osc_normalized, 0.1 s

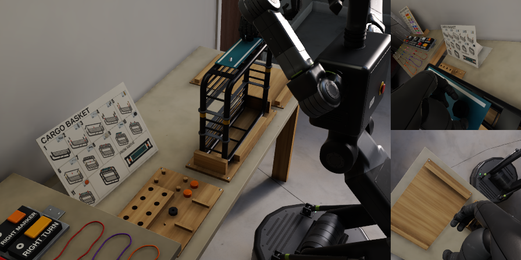R 431 -348 392, 79 8 -61, -61 -6 -79, 41, tips 15 19 124, 24 75 125, 6 75 125, -10 40 66, -21 39 60. L 402 -34 408, 0 0 -100, -41 -91 0, 22, tips 15 -21 125, 15 -73 125, 6 -44 74, -10 -40 66, -22 -40 59. Base. Camera -310 1408 1180, 44 -67 -60, -83 -55 0

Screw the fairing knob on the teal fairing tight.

[0.000, 0.000, 0.000, 0.000, 0.000, 0.000, 0.12, 0.000, 0.000, 0.000, 0.000, 0.000, 0.000, 0.000, 0.000, 0.000, 0.000, 0.000, 0.000, 0.000, 0.000, 0.000, 0.000, 0.000, 0.000, 0.000, 0.000, 0.000, 0.58, 0.000, -0.022, 0.000, 0.000, 0.013, 0.000, 0.000, 0.000, 0.000, 0.000, 0.000, 0.000, 0.000, 0.000, 0.000, 0.000, 0.000, 0.000]
